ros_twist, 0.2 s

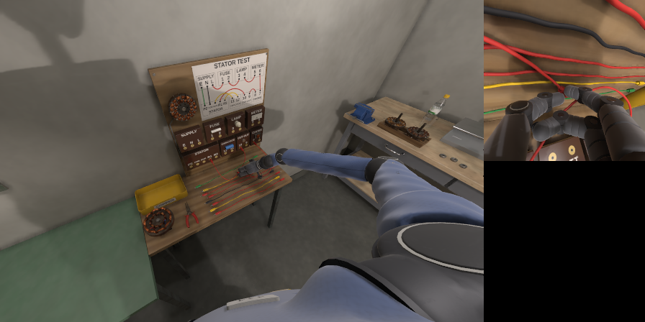R 873 -286 29, 51 49 -70, -43 86 28, 0, tips 0 -11 173, 15 9 173, -15 -25 119. Base. Head -20 45. Camera 133 -36 931, 66 -23 -72, -34 -94 0

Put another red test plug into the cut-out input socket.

twist: {linear: {x: -0.001, y: 0.000, z: 0.033}, angular: {x: 0.00, y: 0.00, z: 0.00}}
gripper: {position: 0.000}
thumb: {thumb_x: 0.000, thumb_y: 0.000, thumb_z: 0.000}
index: {index_x: 0.000, index_y: 0.000, index_z: 0.000}
middle: {middle_x: 0.000, middle_y: 0.000, middle_z: 0.000}
cmd_vel: {linear: {x: 0.000, y: 0.000}, angular: {z: 0.00}}
head: {pan: 0.00, tilt: 0.00}
